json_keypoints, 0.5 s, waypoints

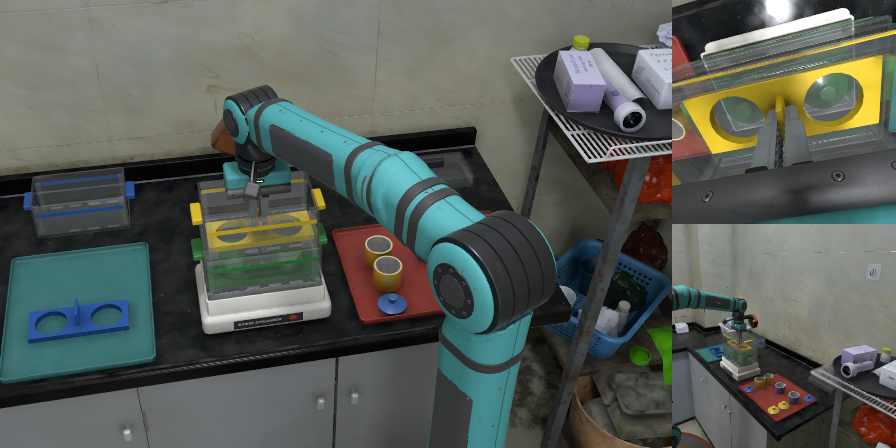R 453 395 930, 0 0 -100, -39 92 0, 5. Base. Camera -653 77 1893, 75 12 -65, 18 -98 2
{"arm": {"points": [453.3, 394.5, 1049.8, 458.2, 383.3, 929.8, 448.4, 406.1, 929.8]}, "base": [0.0, 0.0, 0.000]}

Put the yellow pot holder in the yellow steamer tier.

{"arm": {"points": [453.7, 394.7, 1048.7, 460.5, 378.2, 928.7, 446.5, 411.3, 928.7]}, "base": [-0.1, -0.2, 0.000]}
